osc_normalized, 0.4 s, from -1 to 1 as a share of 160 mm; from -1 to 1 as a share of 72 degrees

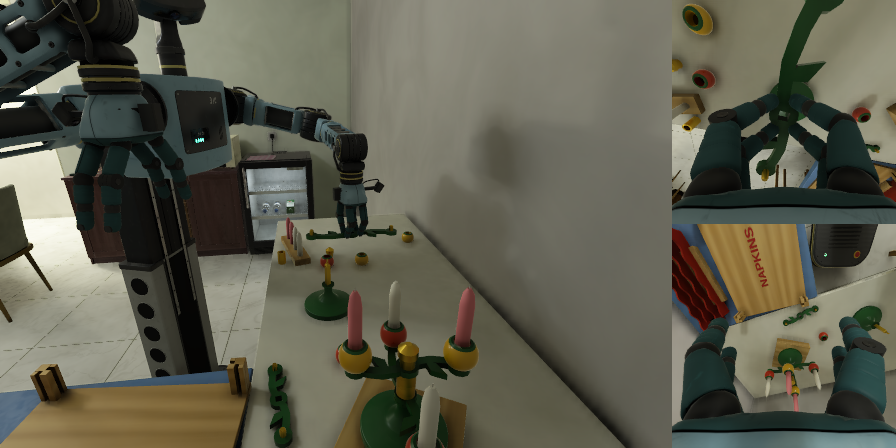R 294 -447 412, 0 0 -100, 0 100 0, 112, tips 19 -66 131, 19 66 131, -19 66 131, -19 -66 131. L 498 11 203, 0 0 -100, 53 -85 0, 9, tips 19 12 130, 19 -13 130, -19 -13 130, -19 12 130. Base. Camera 635 -799 532, -20 91 -35, 98 21 -2

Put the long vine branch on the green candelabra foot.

[0.000, 0.000, 0.000, 0.000, 0.000, 0.000, -1.00, 0.000, 0.000, 0.000, 0.000, 0.000, 0.000, 0.000, 0.000, 0.000, 0.000, 0.000, 0.000, -0.252, -0.259, -0.152, 0.002, -0.003, -0.538, 1.00, 0.000, 0.000, 0.000, 0.000, 0.000, 0.000, 0.000, 0.000, 0.000, 0.000, 0.000, 0.000, 0.000, 0.000, 0.000]
